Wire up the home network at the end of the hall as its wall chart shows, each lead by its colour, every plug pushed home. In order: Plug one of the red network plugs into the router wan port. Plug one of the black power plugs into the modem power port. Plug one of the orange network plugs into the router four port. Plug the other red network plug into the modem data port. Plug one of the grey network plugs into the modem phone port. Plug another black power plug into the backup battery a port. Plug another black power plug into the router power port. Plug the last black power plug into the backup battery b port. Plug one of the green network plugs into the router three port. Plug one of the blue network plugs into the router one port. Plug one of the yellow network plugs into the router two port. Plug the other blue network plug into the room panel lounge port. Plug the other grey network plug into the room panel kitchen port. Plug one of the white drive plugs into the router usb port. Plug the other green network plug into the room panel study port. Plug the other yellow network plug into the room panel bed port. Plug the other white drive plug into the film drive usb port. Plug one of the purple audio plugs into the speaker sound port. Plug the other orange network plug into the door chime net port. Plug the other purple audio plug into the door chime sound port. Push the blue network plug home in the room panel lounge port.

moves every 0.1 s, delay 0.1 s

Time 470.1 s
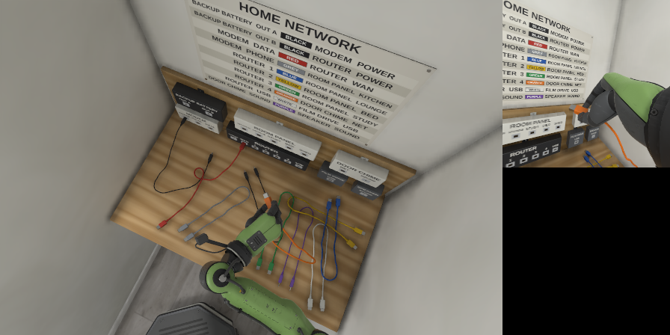C572 R510712296526569568577444528003t517534625i516559625m507545563r490543556e533719213

hold
hold
hold
hold
hold
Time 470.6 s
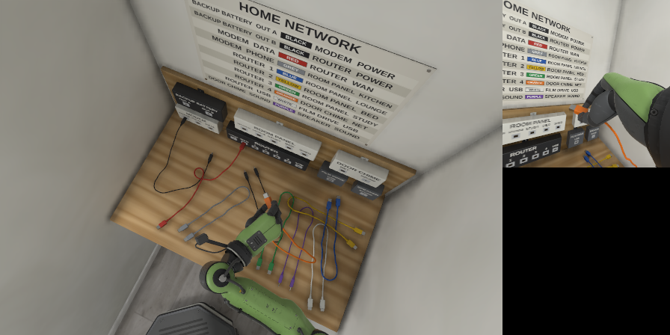C572 R510712296526569568577444528003t517534625i516559625m507545563r490543556e533719213

hold
hold
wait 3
B507500507
B520500520
R498501503 B536501535
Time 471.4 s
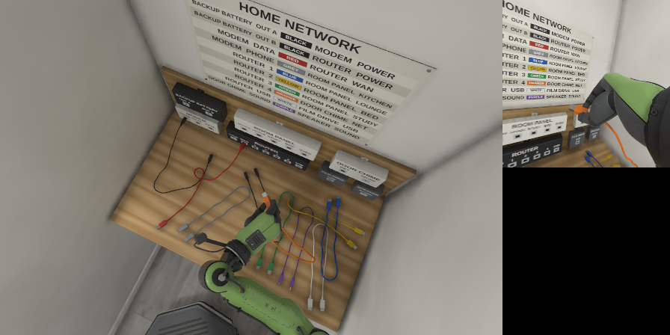C572 R506711300524569569577444530003t517534625i516559625m507545563r490543556e531719219

B548502547
R496502507 B555503554
Rt499515495 B555503554
B548502546
B536501534
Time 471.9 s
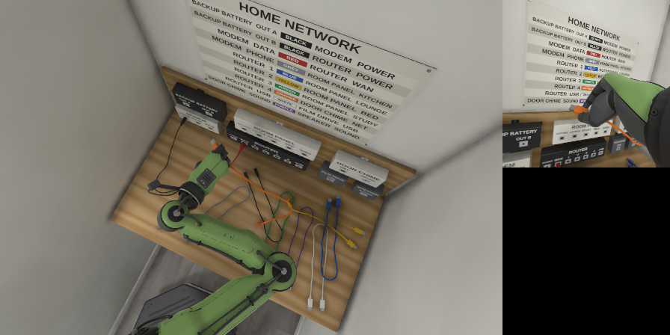C572 R468712341511570571570444544003t516534625i516559625m507545563r490543556e508720263

R502497495501500500500 B521501520
hold
R503498496
R502499496
hold
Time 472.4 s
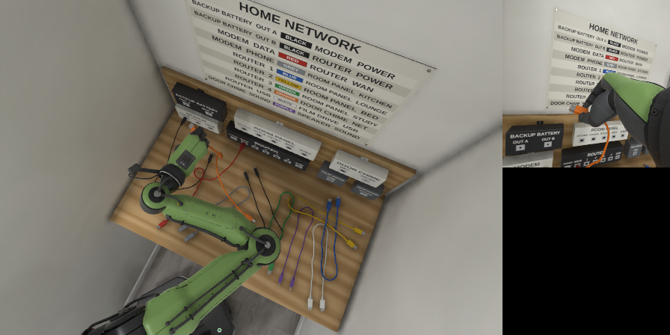C572 R461712345508569572568443546003t516534625i516559625m507545563r490543556e503719271

R498501502
hold
hold
hold
hold
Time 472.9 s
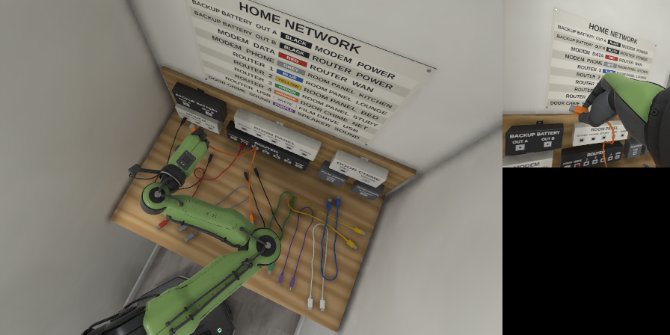C572 R461712346509569572568443546003t515534624i516559625m507545563r490543556e503719271

hold
hold
Rt502515495
hold
hold
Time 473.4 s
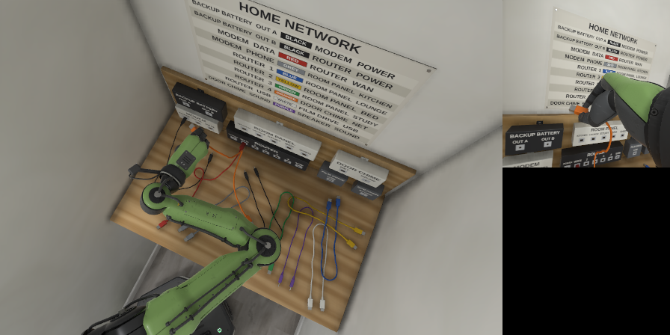C572 R461712346509569572568443546003t516534625i516559625m507545563r490543556e503719271

hold
hold
hold
hold
hold
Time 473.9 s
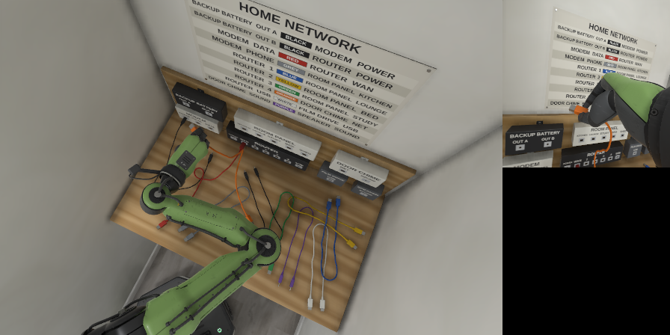C572 R461712346509569572568443546003t516534625i516559625m507545563r490543556e503719271

hold
hold
hold
hold
hold
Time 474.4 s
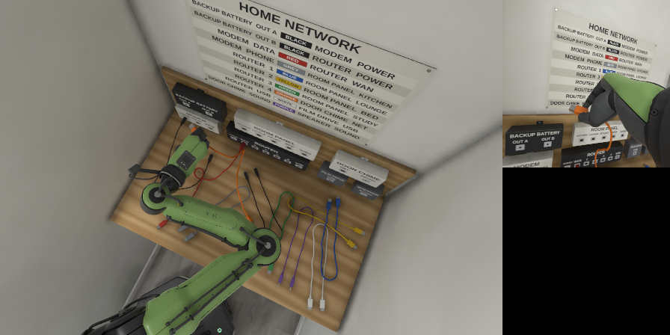C572 R461712346509569572568443546003t516534625i516559625m507545563r490543556e503719271

hold
hold
hold
hold
hold
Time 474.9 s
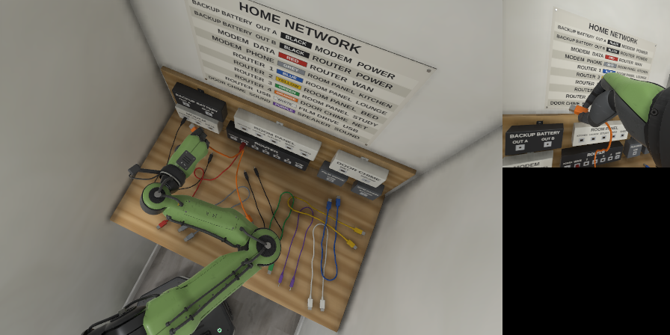C572 R461712346509569572568443546003t516534625i516559625m507545563r490543556e503719271

R499507497499500501500
R499514494498501502500
R498522491496501502500
R498529488494501503500
R499540486492502503500
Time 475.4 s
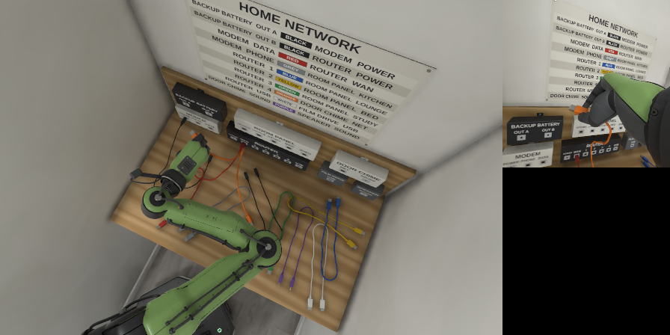C572 R460721342507573568571448548003t516534625i516559625m507545563r490543556e504721268

R501548484490502503500
R502553481490504506500
R503554479492506509500t501518494i503483494
R506553479493509511500t502521493i504480493
R509552479494511512500t502524491i504478490
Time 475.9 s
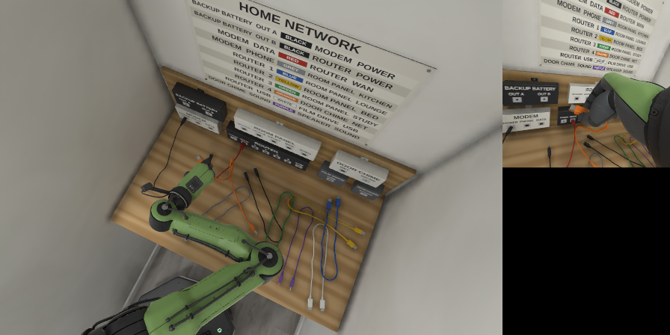C572 R462748332502583556581465548003t516534624i517560626m507545563r490543556e506729259

R511550481494512511500t503526490i504474488
R513546484494512509500t503528488i501471486
R511537488495509506500t506529487i501471485
R508528491496506504500t507527489i504474488
R504515495498504502500t506519494i502482493m500500499
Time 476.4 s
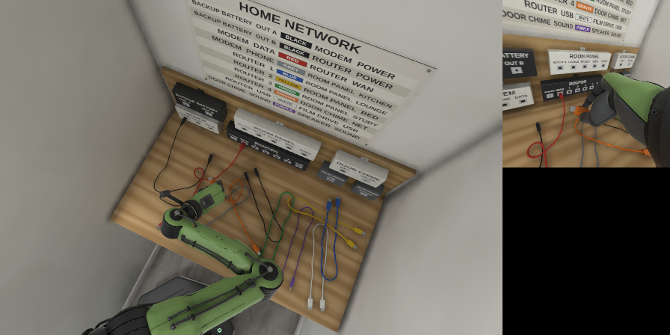C572 R468770324500587549592481534002t515534625i516559625m506545563r490543556e506736250

Rt504514495i501487495
R499500500t502515495
R499500500500500500500
Rt500514495m500500501
R504502500499501499500
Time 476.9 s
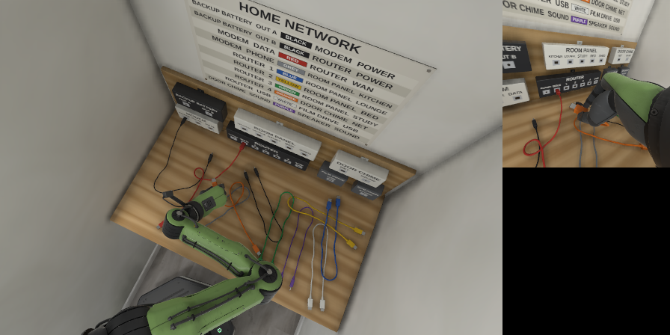C572 R468772323500588548593482533003t518534625i516560625m507545562r490543556e505737250

R509505500499504498500
R516509501498507497500
R522512501497509497500
R530516501497511495500
R537519501496514495500
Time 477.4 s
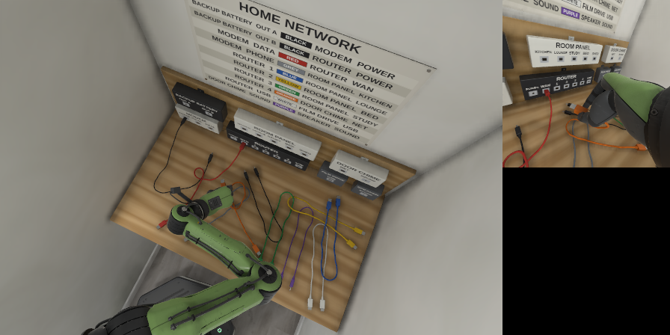C572 R478777324510589544595478521003t517534624i516560625m507545563r490543556e505738249

R537518505497515495500
R533513511499513497500t500515496i502485495
R522506510501508498500t500518494i503482493
R509502505t501521493i504479492
Rt501522492i504478491
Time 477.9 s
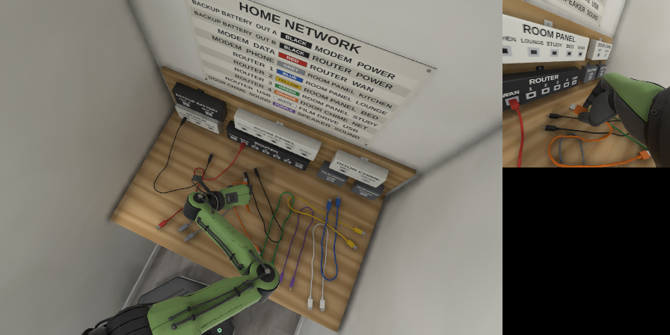C572 R493784327522589539597474504003t517534625i516559625m507545563r490543556e503739250

R500499499t500514495i502486495
hold
B500500496
B500500483
B500500467
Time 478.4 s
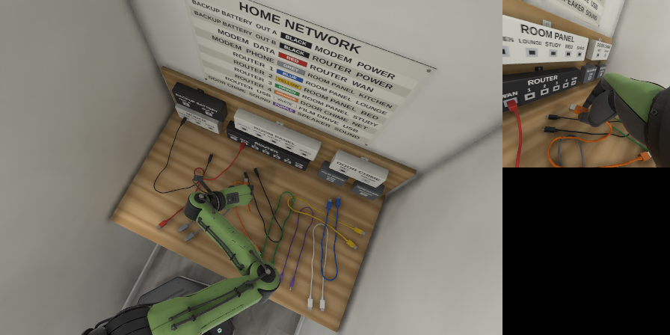C572 R494783327523589539596474504003t516534625i516559625m507545563r490543556e504739250

R501500499 B500500459
B500500465
B500500482
R498499501
hold
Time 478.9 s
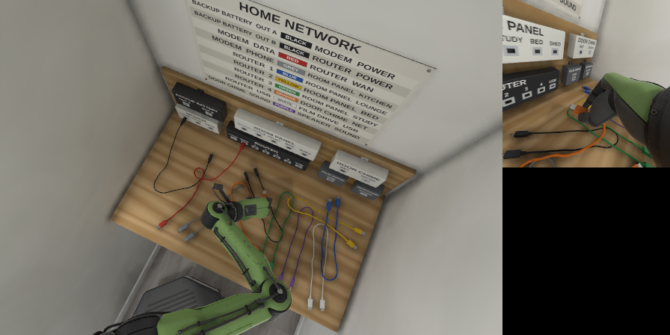C572 R508783316527589536596474493003t517534625i516559625m507545563r490543556e510739239

hold
hold
hold
R509504506503505501500
R519509514506509502500
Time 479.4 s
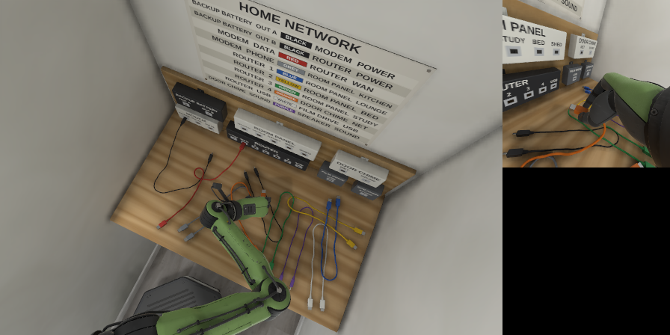C572 R509784318527589537596475491003t517534625i516559625m507545563r490543556e510739240

R527517524510513505500
R529522531514515508500t501518494i503483493
R526523536516514511500t502521493i504480492
R521522538514511511500t502523491i504478490
R516516533508506508500t502526490i504475489
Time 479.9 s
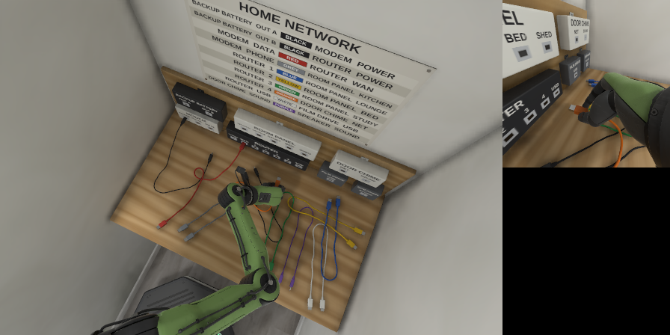C572 R522795335524583550593495464003t516534624i519559626m507545563r490543556e501746248

R513509527502502505500t503528488i502472486
R510505520499500503500t506529487i502471485
R506503513499499502500i505472486
R503502506t506530487
R501500502500500500500t504523491i504478491
